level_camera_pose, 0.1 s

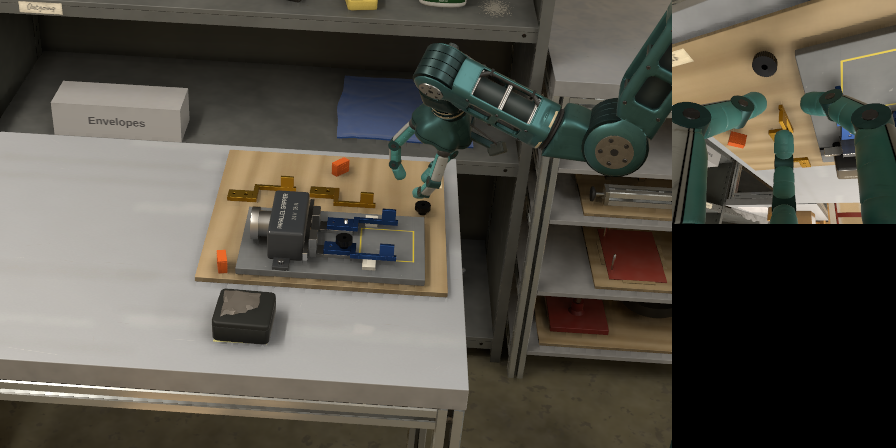R 161 940 1520, -28 95 13, -74 -13 -66, 34, tips 0 -26 152, 22 12 153, -22 13 152. Base. Camera 1925, 2 56 83, 100 -3 0
R540735630472595513426487434034t500500500i500500500m500500500 B500500500

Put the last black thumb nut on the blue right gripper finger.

R543739632488599506435497424034
